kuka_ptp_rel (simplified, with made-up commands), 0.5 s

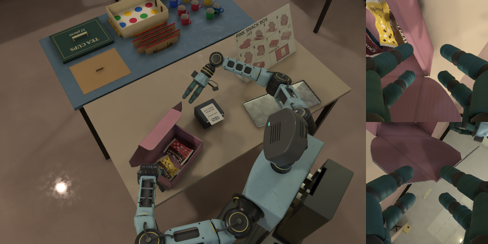R joints 55 50 -47 76 122 -74 -101, 564 -183 1015, 11 87 -48, -44 48 76, 28, tips 18 -22 131, 19 22 131, -19 23 131, -19 -22 131. L joints 94 57 -111 109 82 -53 -50, 503 184 891, 26 -23 -94, 29 95 -15, 29, tips 18 22 131, 19 -23 131, -19 -22 131, -19 22 131. Torso joints 698. Base. Camera 43 522 2224, 33 -41 -85, -81 -59 -2

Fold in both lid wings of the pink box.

R: PTP_REL {A1 -1.52, A2 -0.30, A3 -0.32, A4 0.89, A5 -12.34, A6 3.97, A7 -36.88}
R: GRIP(28.1)
L: PTP_REL {A1 -9.35, A2 6.24, A3 11.98, A4 -18.00, A5 35.97, A6 4.35, A7 -82.72}
L: GRIP(28.4)
